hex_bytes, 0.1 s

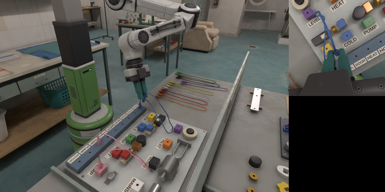R -10 385 663, 22 93 -30, -81 0 -58, 11. Base. Camera 535, 0 50 86, 100 1 0

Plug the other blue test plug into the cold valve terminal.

80A86289980F8F37DEFFF800800800
